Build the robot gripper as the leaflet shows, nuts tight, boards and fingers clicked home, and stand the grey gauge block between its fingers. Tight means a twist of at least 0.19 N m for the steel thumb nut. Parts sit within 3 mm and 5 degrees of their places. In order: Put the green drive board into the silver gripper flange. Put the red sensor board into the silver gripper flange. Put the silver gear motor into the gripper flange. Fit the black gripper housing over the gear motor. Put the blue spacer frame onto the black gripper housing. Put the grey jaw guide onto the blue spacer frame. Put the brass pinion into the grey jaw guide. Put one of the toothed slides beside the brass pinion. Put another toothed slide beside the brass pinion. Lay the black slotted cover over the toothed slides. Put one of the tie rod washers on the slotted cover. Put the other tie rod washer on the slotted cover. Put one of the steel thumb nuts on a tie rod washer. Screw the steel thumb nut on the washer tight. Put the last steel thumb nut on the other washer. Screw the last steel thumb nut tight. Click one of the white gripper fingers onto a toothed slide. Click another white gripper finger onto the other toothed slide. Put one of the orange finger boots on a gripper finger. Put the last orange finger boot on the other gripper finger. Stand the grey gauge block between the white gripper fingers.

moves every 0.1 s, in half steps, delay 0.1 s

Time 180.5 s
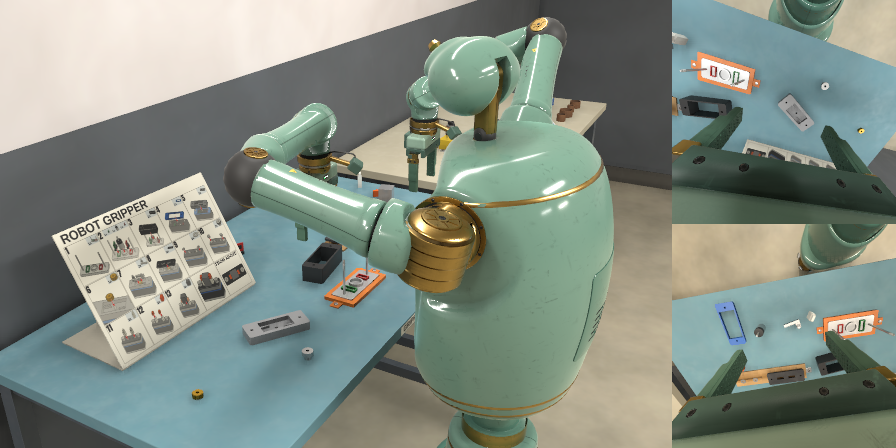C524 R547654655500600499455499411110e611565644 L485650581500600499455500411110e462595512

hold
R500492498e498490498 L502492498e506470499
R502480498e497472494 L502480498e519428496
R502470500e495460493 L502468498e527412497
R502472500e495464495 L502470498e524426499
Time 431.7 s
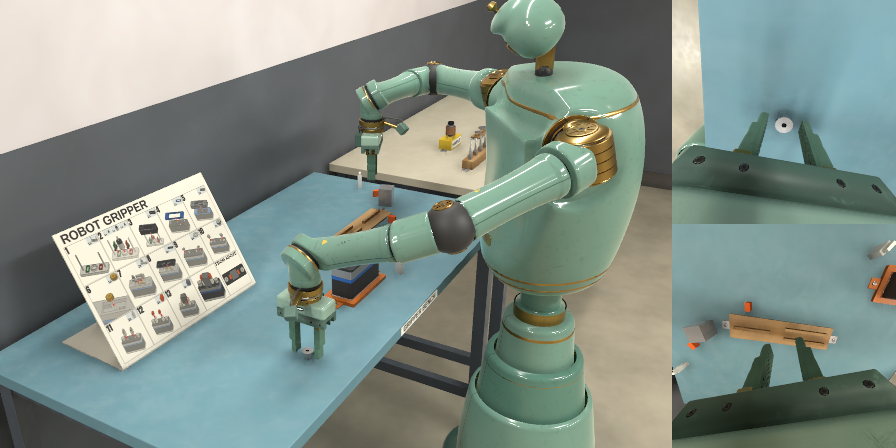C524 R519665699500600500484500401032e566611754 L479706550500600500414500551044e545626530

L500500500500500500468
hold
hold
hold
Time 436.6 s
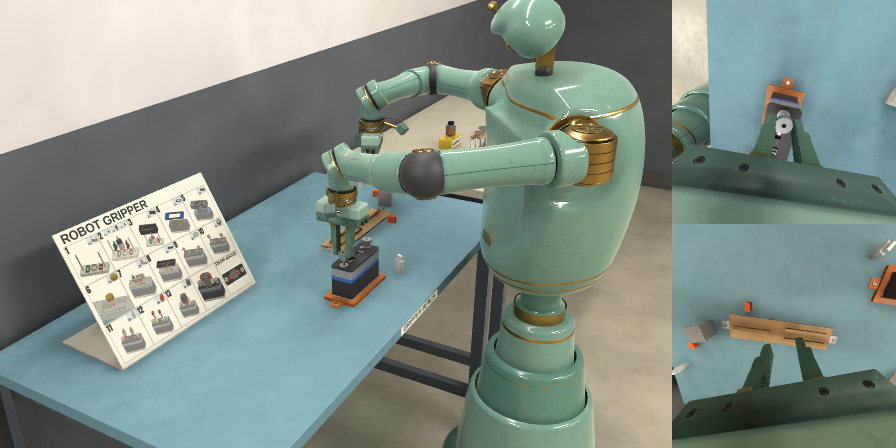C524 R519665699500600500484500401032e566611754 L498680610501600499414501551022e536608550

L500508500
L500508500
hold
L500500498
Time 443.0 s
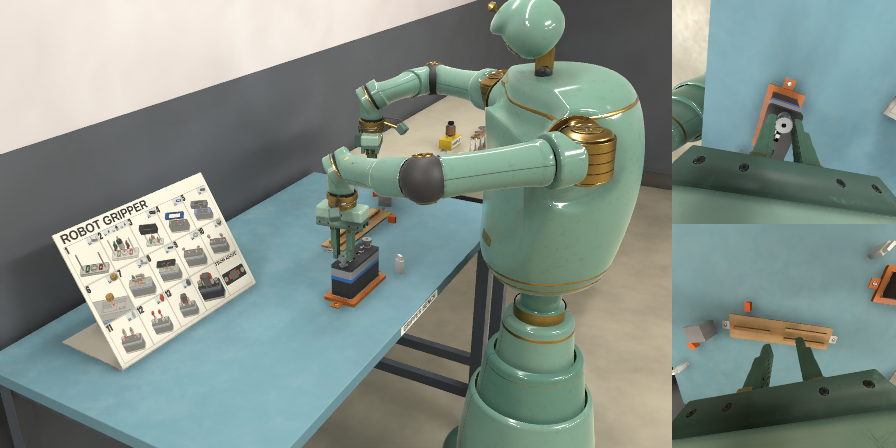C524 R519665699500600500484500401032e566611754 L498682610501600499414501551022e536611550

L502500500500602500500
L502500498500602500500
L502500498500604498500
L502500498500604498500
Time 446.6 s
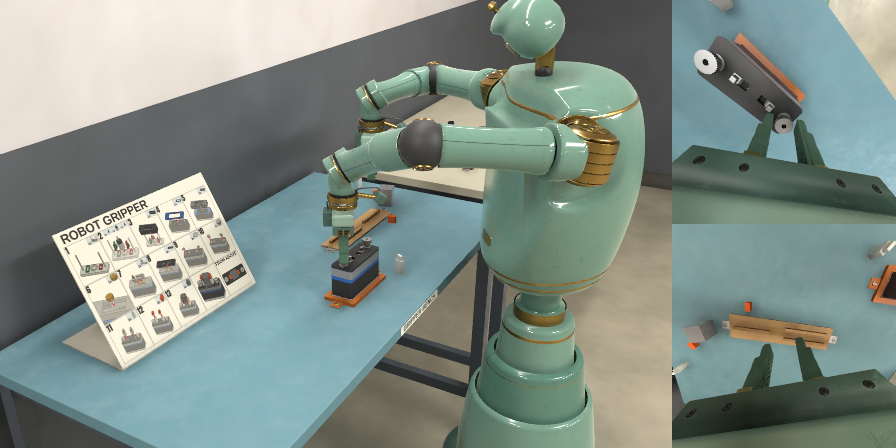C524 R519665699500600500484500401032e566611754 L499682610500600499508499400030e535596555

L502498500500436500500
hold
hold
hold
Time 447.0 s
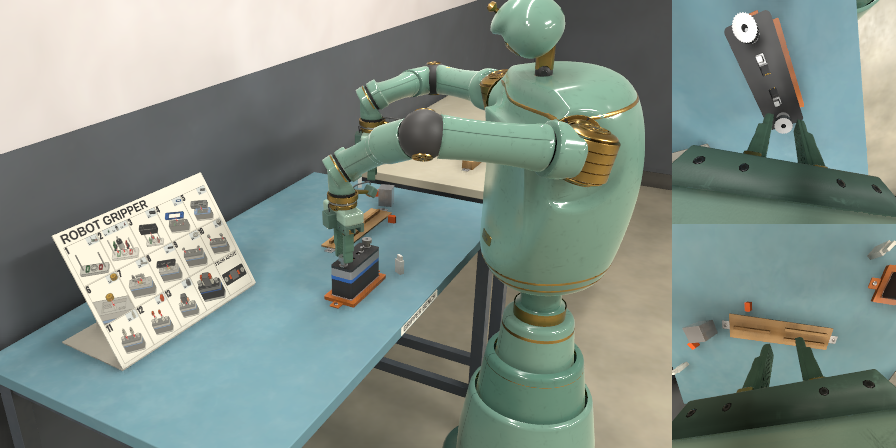C524 R519665699500600500484500401032e566611754 L499682610501600499545499411030e536592558

L500500500500504500483
L500500500500514500500
L500498500500550500500
L500498500502588500500
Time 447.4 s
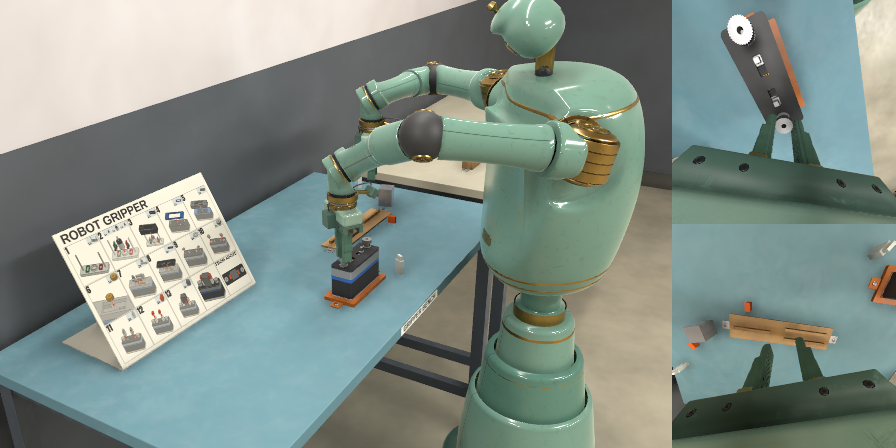C524 R519665699500600500484500401032e566611754 L499682610501600499536499407023e535593558

L500498500502604500500
L500498500500606500500
L500498500500606500500e500524488
L500498500502606500500
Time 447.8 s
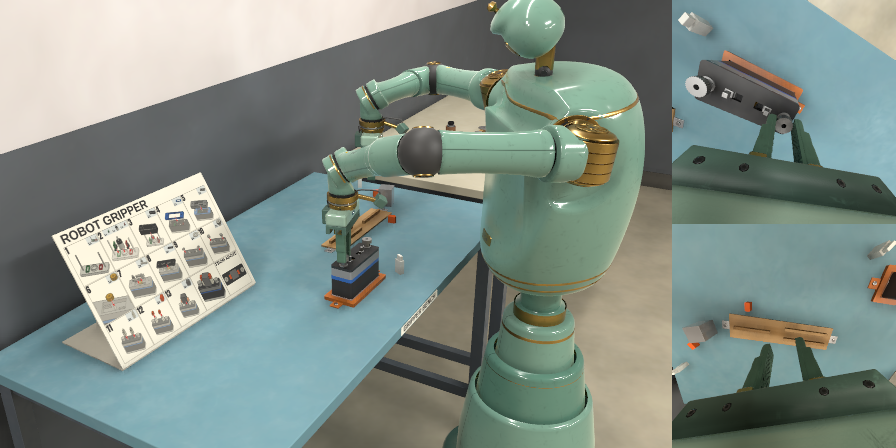C524 R519665699500600500484500401032e566611754 L499682610501600499461499408022e535599554

L500498500502606500500
L500498500500608500500
L500498500500608498500
L502498500500606498500e503520492
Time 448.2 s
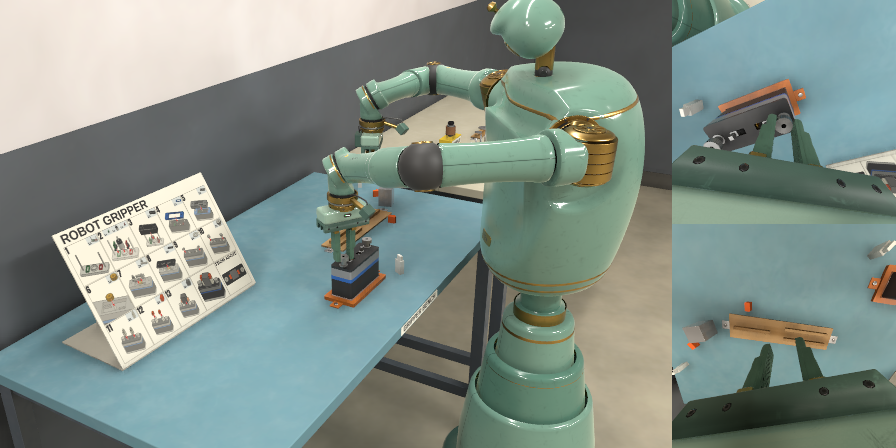C524 R519665699500600500484500401032e566611754 L499682610501600499406500466022e535605551

L502498500502606500500
L502498500502606498500
L502498500500606498500
L502498500500608498500
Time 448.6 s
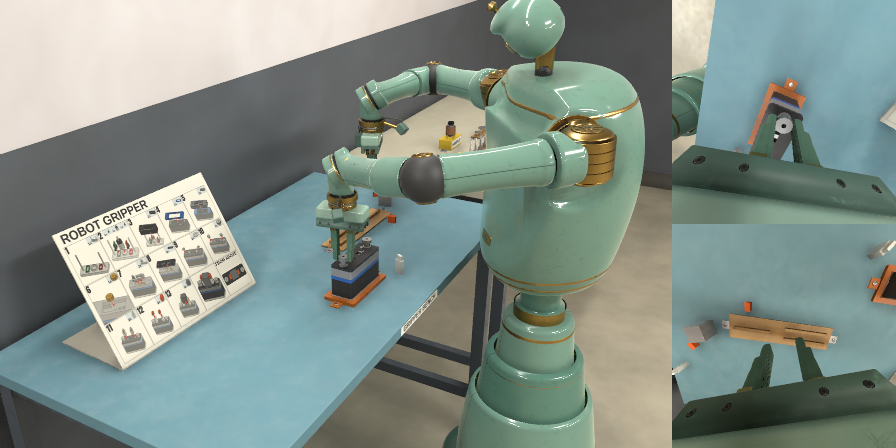C524 R519665699500600500484500401032e566611754 L498683610501600499410501544022e536610550

L502498500500606500500
L502498498500606500500e502516498
L502498498500608498500
L502498498500608498500
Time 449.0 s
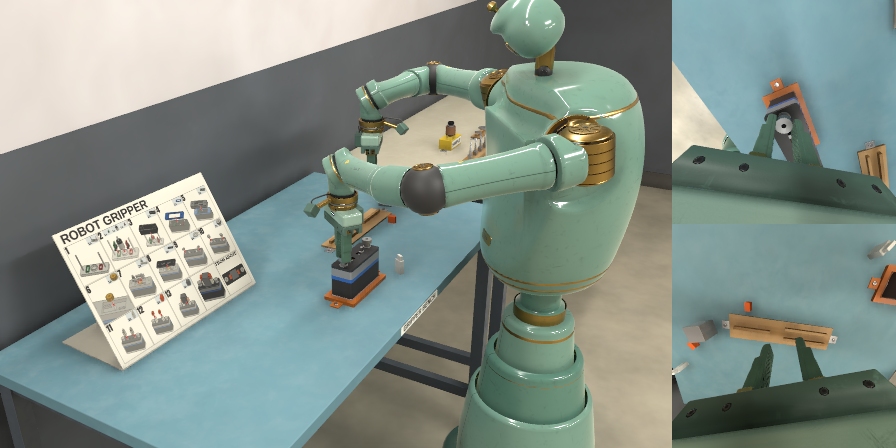C524 R519665699500600500484500401032e566611754 L499683610501600499471501596022e536615549

L500498498500606500500
L500498498500608500500
L500498498500608500500
L500498498500606500500
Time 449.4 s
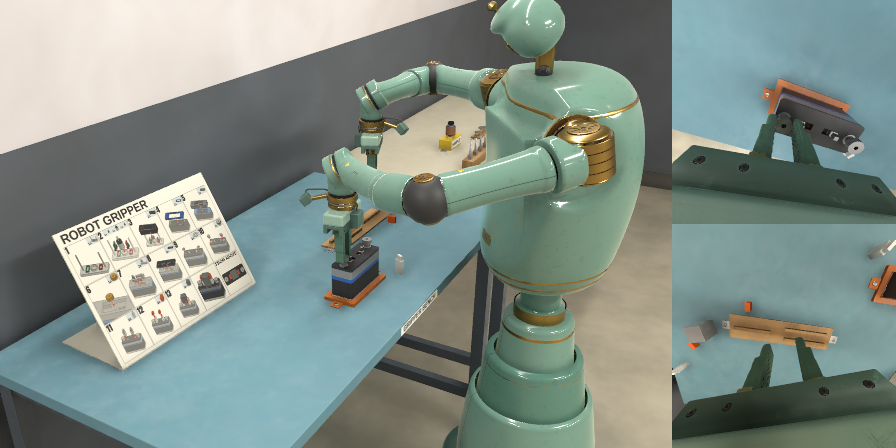C524 R519665699500600500484500401032e566611754 L499683610501600499549500587022e537620549

L500498498500606500500
L500498498500600500510
L501498496500560500508
L502500498500510498500
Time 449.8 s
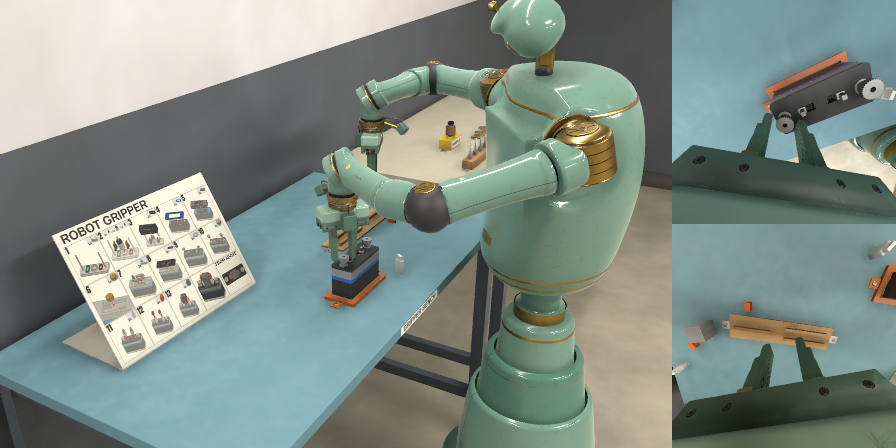C524 R519665699500600500484500401032e566611754 L499682610500600499595500531031e538625549

L502500500500454500500
L502500502500412500500
L500500500500396500500e494474497
L500498500500392500500
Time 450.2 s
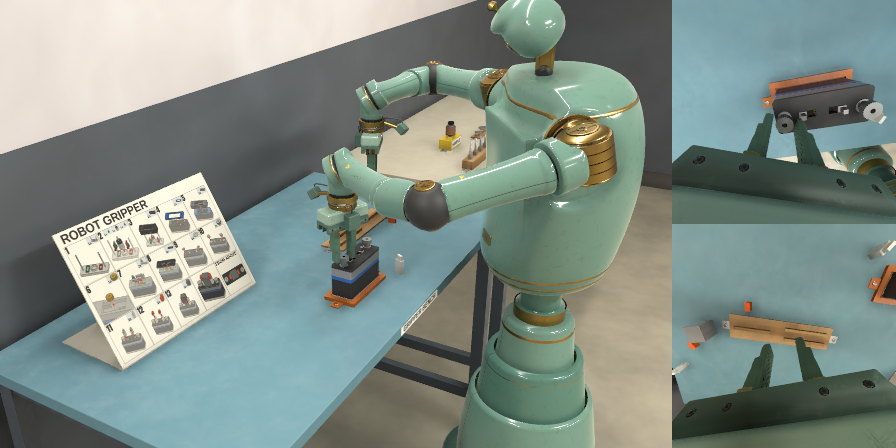C524 R519665699500600500484500401032e566611754 L499683610501600499574500567030e538624549

L502498500500394500500
L502498500500394500500
L500498500500394502500
L502500500500392500500
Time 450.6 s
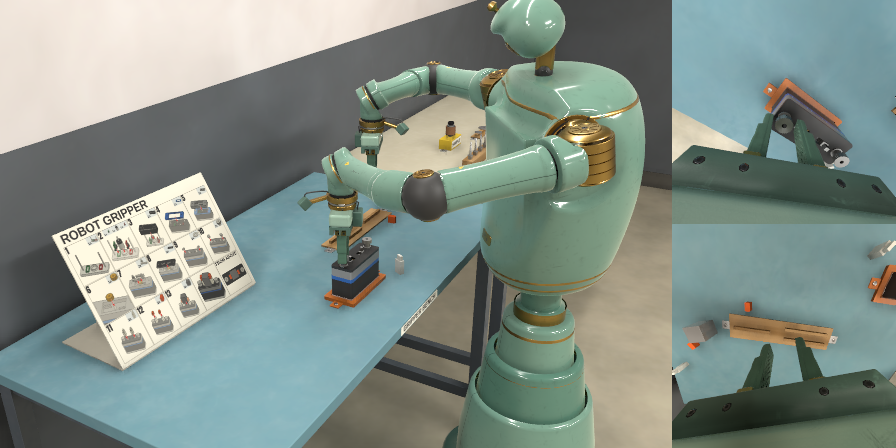C524 R519665699500600500484500401032e566611754 L499683610501600500502500600030e537619549

L502498500500394500500
L500498500498392500500
L500498500498394500500
L502500500500394500500e498472502
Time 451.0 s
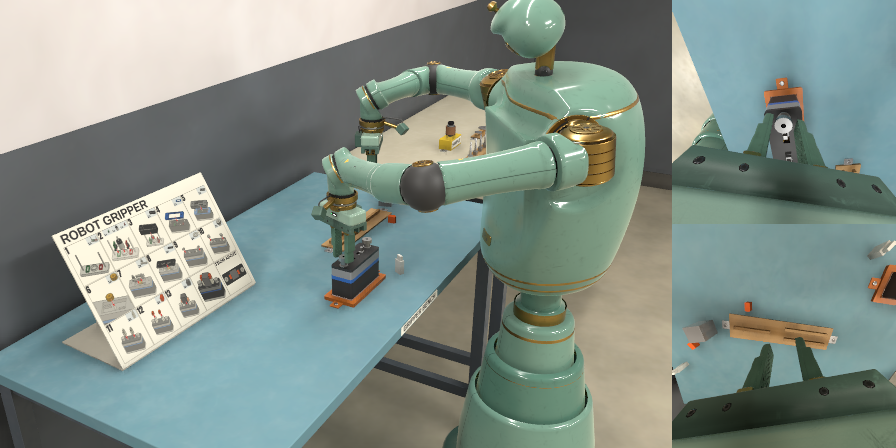C524 R519665699500600500484500401032e566611754 L498683610501600499429501570030e536614549

L502500500500394500500
L502498500500394500500
L502498500500394500500
L502498500500392500500
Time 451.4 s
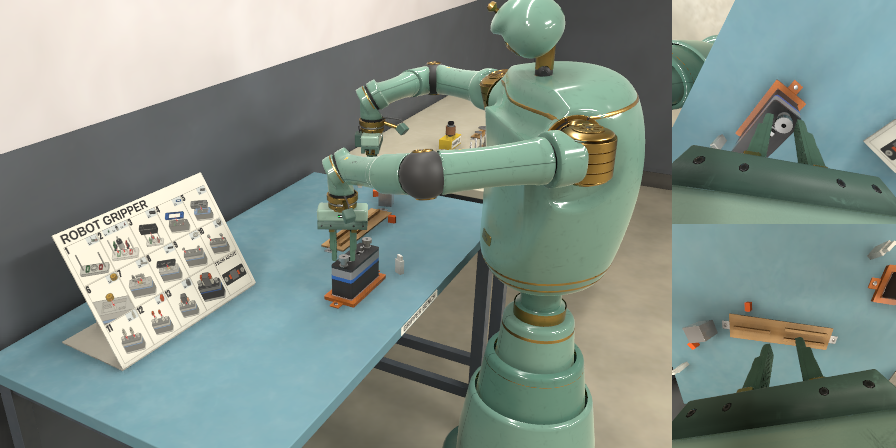C524 R519665699500600500484500401032e566611754 L499683610501600499400501497030e535609550

L500498500500392500500
L500498500498394500500e498470514
L502500500498394500500
L502500500500392500500
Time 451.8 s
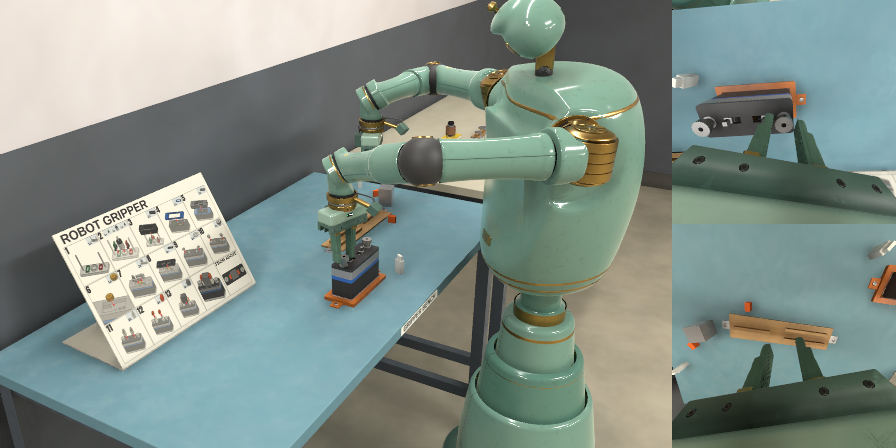C524 R519665699500600500484500401032e566611754 L498683610501600499433500426030e535603552

L502498498500392500500
L502498498500394500500e500470516
L500498500500394500500
L500498502500400500500
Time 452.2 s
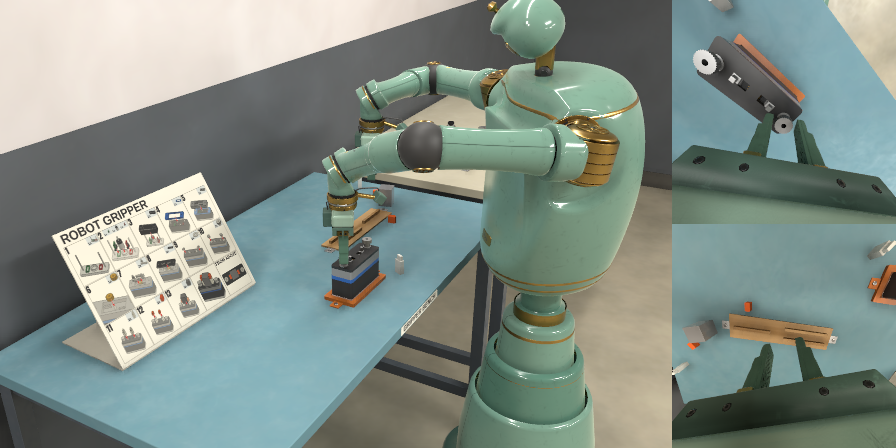C524 R519665699500600500484500401032e566611754 L499683610501600499508499400030e535597555

L502500500500438500500
hold
hold
L500498500
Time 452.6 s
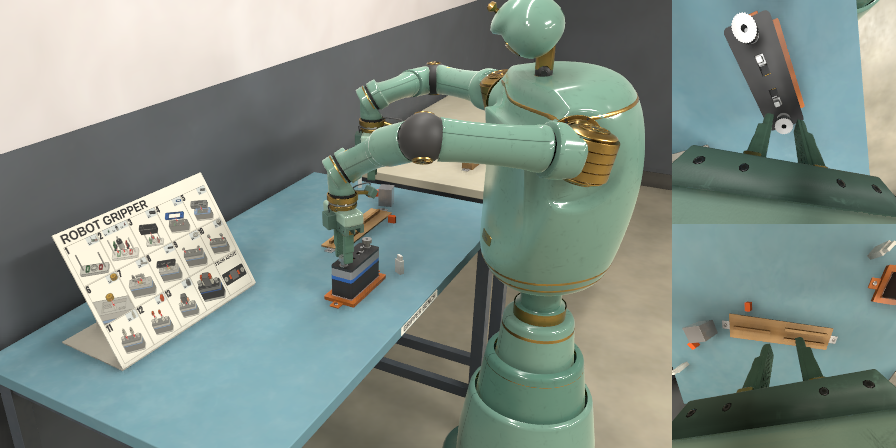C524 R519665699500600500484500401032e566611754 L499683610501600500545499411030e535594557

L500498500500502500483
L500498500500504500500
L500500500500512500500
L500500500500548500500
L500500500500588500500
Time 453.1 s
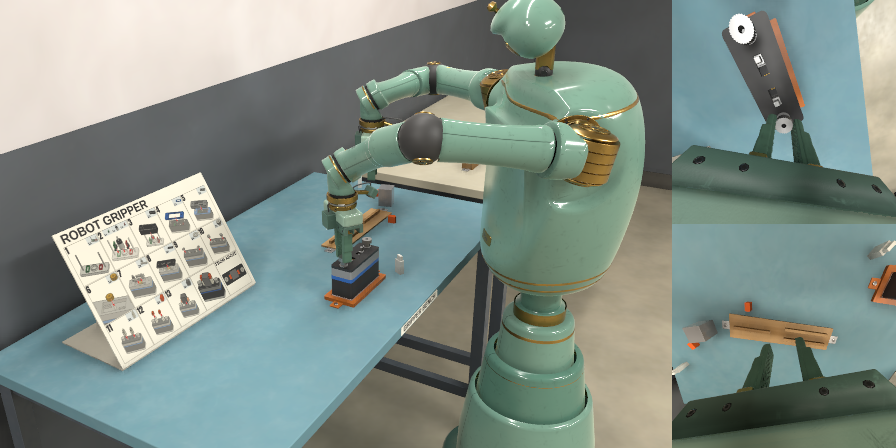C524 R519665699500600500484500401032e566611754 L499683610501600500541499409022e535594557

L500500500500606500500e500522486
L500500500502608500500
L500500500502606500500
L500500500502608500500
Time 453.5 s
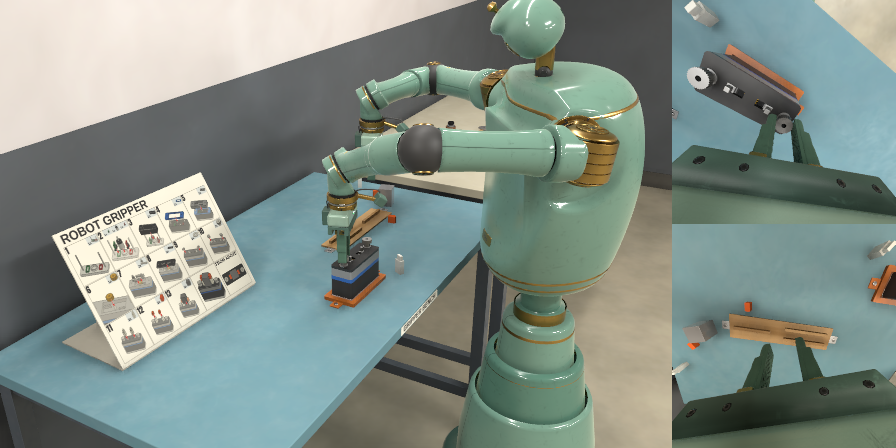C524 R519665699500600500484500401032e566611754 L499683610501600499470500405022e535599554

L500500500502606500500
L500500500502606500500
L500500500500606500500e501522494
L500500500500606498500
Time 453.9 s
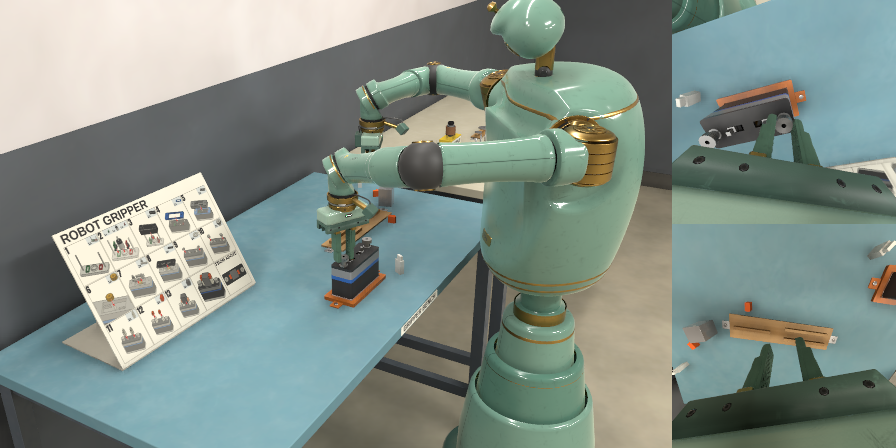C524 R519665699500600500484500401032e566611754 L499683610501600499410500456022e535606551

L500500500500606498500
L500500500502608500500
L500500500502606500500
L500500500500608500500
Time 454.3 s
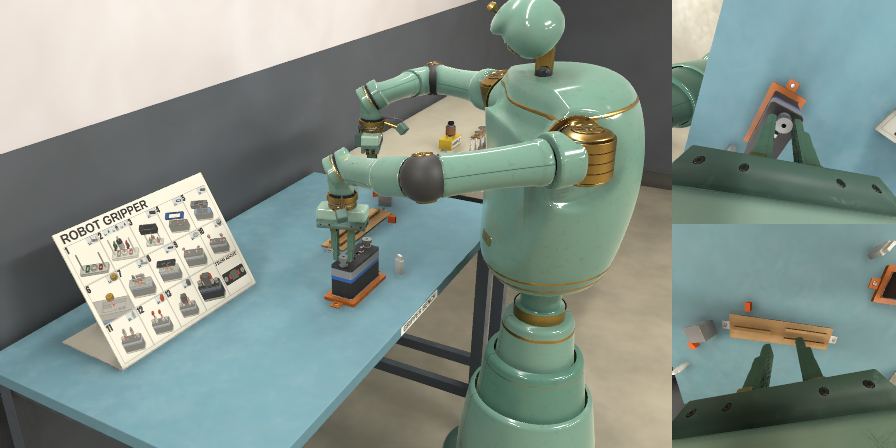C524 R519665699500600500484500401032e566611754 L499683610501600499406501535022e536611550

L500500500500608500500e502518498
L500500500500608498500
L500500498500606498500
L500500498500606500500
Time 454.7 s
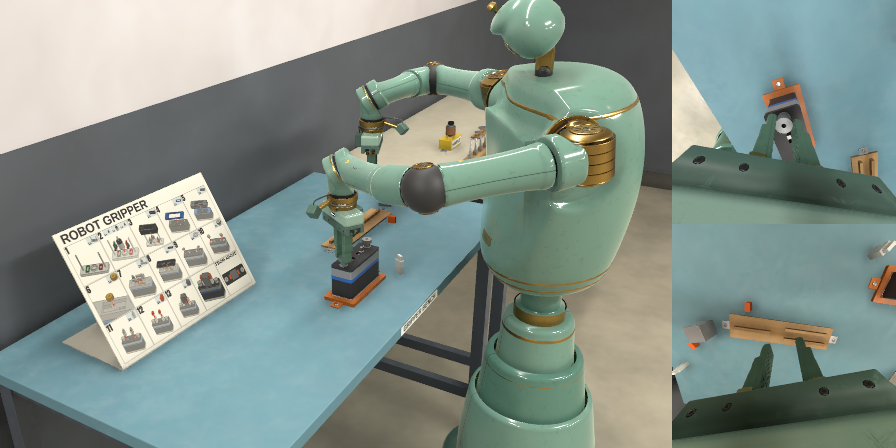C524 R519665699500600500484500401032e566611754 L499683610501600499461501592022e536616549

L500500498500608500500
L500500498500606500500
L500500498500608500500
L500500498500608500500
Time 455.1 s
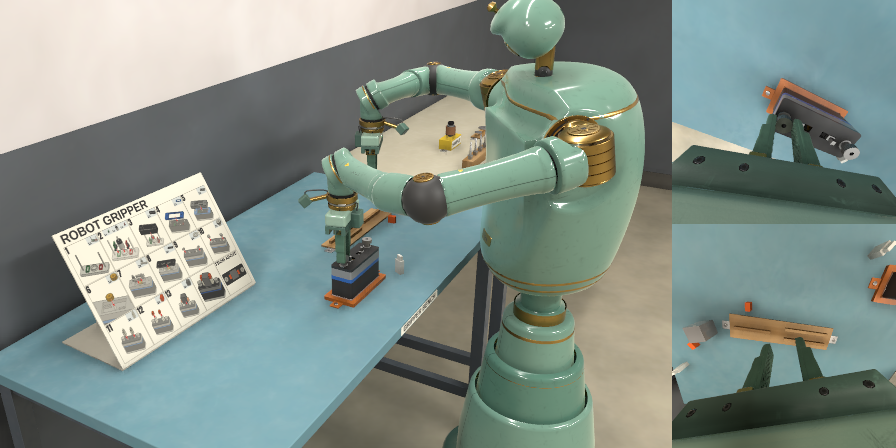C524 R519665699500600500484500401032e566611754 L499683610501600499540500592022e537621549

L500500498500606500500
L500500498500598500510e504512501
L501500496500558500508
L500500498502508498500
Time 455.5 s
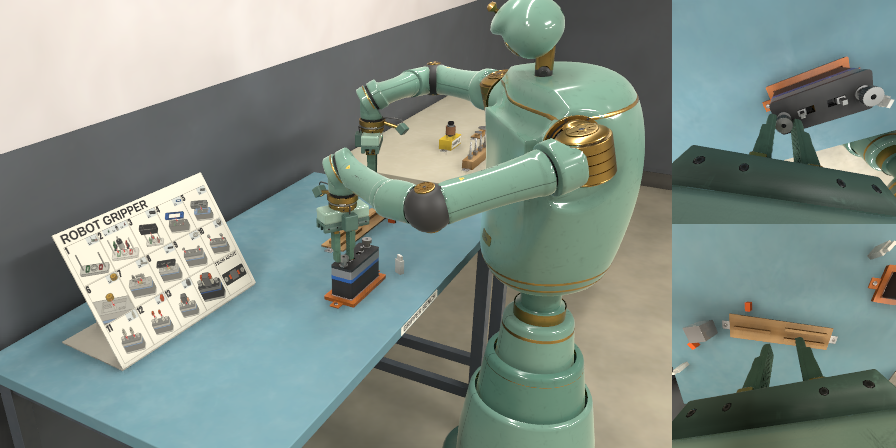C524 R519665699500600500484500401032e566611754 L499683610500600499593500536031e538625550

L502500500502454498500
L502498502500412500500
L502498500498394500500
L500498500500394500500
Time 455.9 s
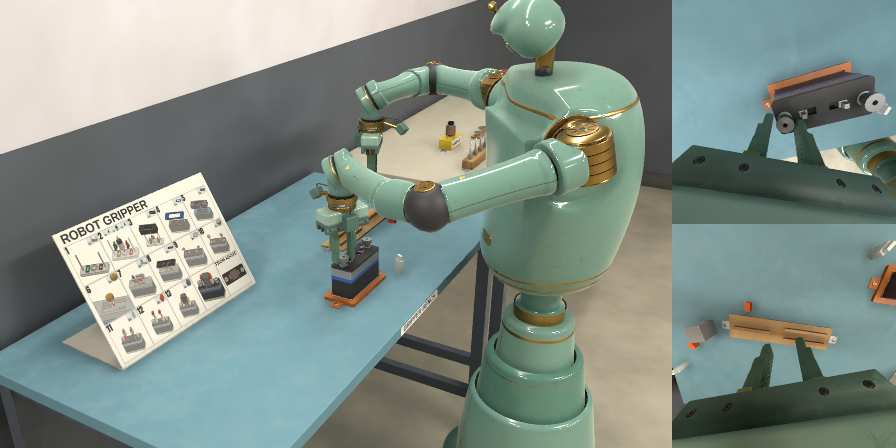C524 R519665699500600500484500401032e566611754 L499683610501600500580499559030e538623549

L500500500500394502500
L502498500500392502500
L502498500500392500500
L502498500500392500500
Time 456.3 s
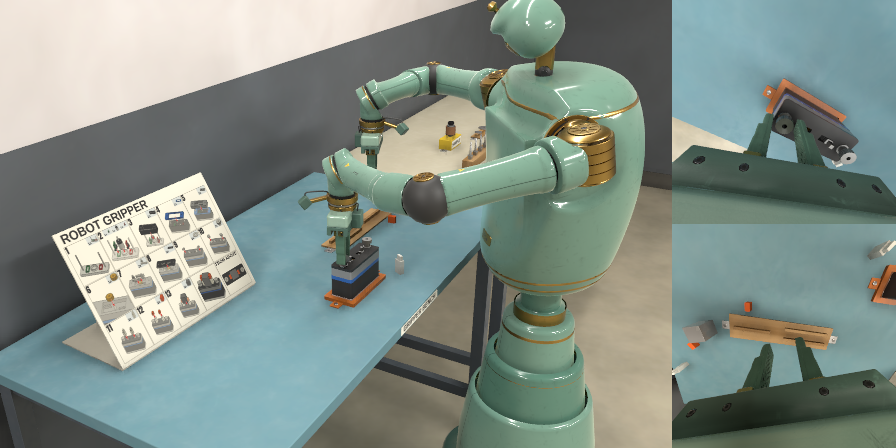C524 R519665699500600500484500401032e566611754 L499683610501600499513501599030e537619549

L502500500500394500500e496474501
L502498500500394500500
L500498500500392500500
L500500500500392500500
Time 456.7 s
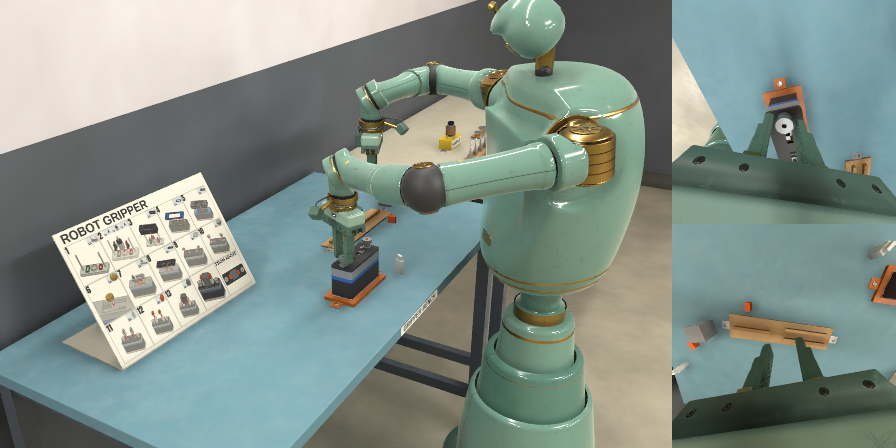C524 R519665699500600500484500401032e566611754 L499683610501600500437501578030e536614549

L502500500500394500500
L502498500500394500500
L502498500500396500500e497470508
L502498500500394500500
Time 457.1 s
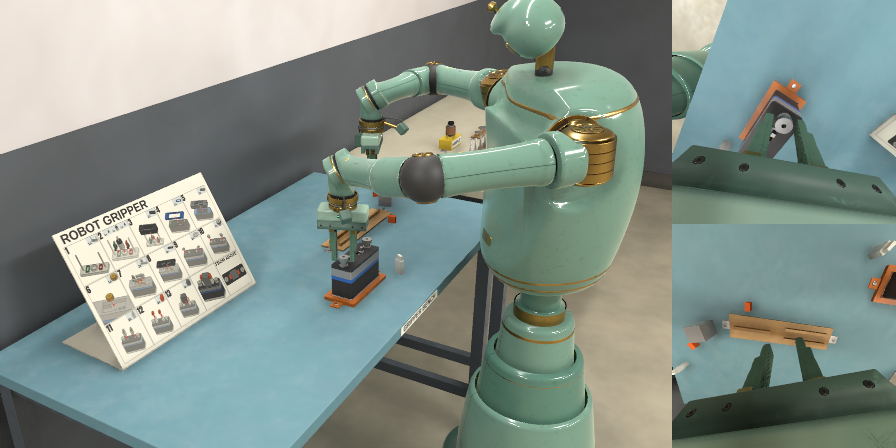C524 R519665699500600500484500401032e566611754 L499683610500600500400500507030e536610550

L500498500500394500500
L500498500500394498500
L500498500500394500500
L502500500498394500500e500470514
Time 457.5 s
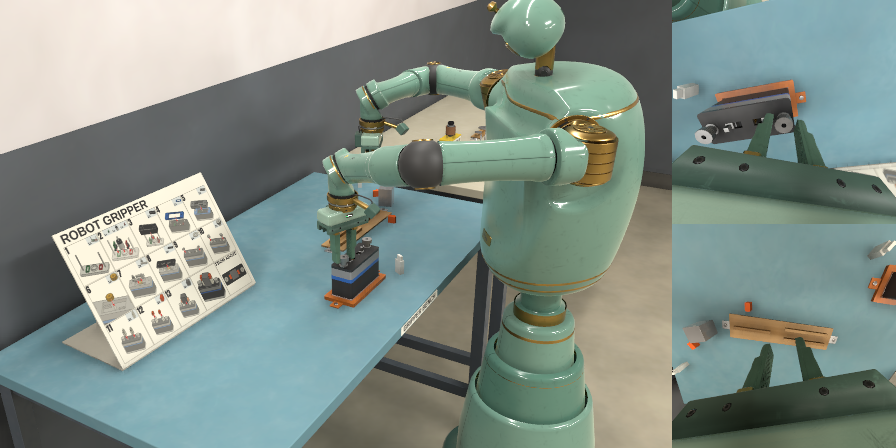C524 R519665699500600500484500401032e566611754 L498683610501600500426500433030e535604552

L502500500500392500500
L502498500500394500500
L502498500500394500500
L502498500500400500500
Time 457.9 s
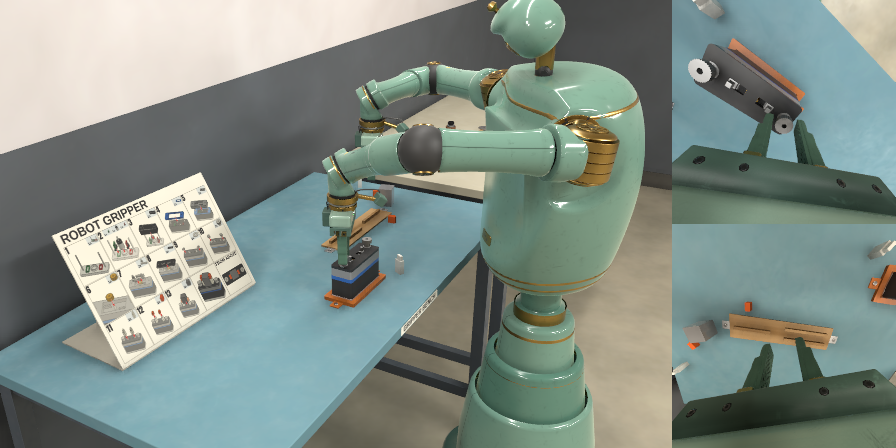C524 R519665699500600500484500401032e566611754 L499683610501600499498499400030e535598555

L500498500500438500500e502478512
L500500500500480500500
hold
L502500498
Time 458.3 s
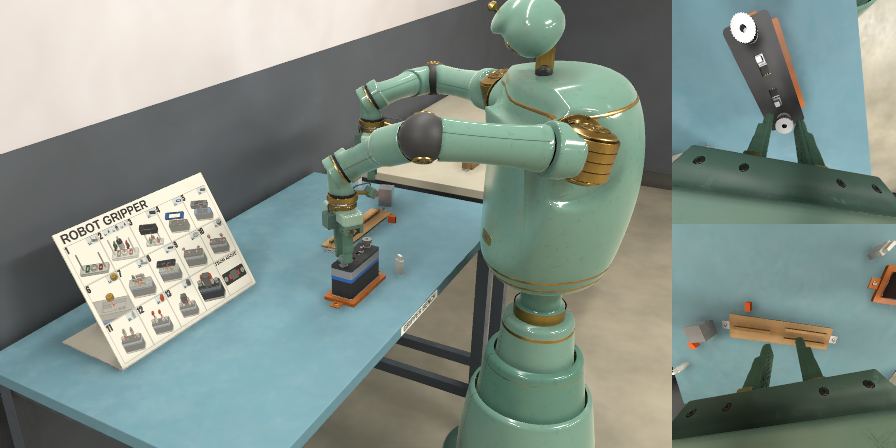C524 R519665699500600500484500401032e566611754 L498683610501600499544499410030e535594558

L502498498500502500483
L502498500500504500500
L500500500500514500500
L500500500500550500500
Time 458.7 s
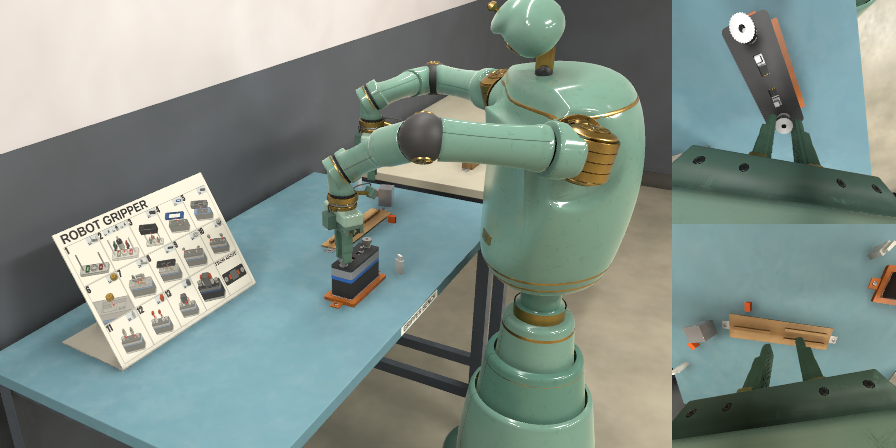C524 R519665699500600500484500401032e566611754 L499683610501600499543499410023e535594557

L500500500500586500500
L500500500500604500500
L500500500502608500500
L500500500502606500500
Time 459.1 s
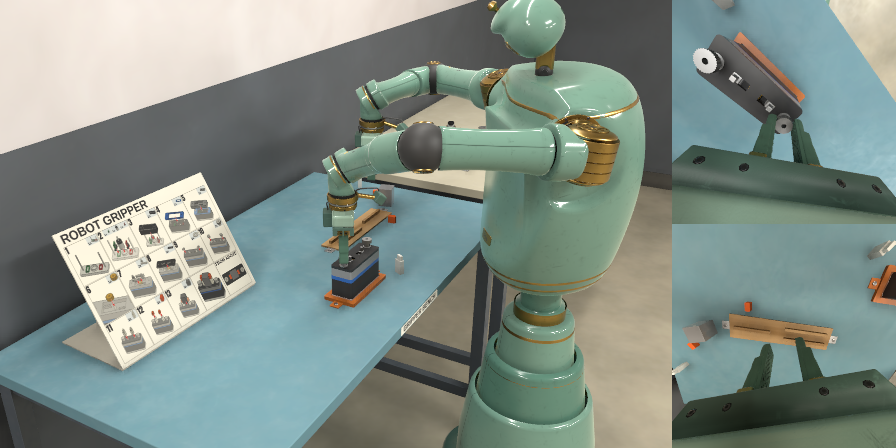C524 R519665699500600500484500401032e566611754 L499683610501600499489499401022e535598555

L500500500500606500500e499524492
L500500500500606498500
L500500500500606498500
L500500500502606500500
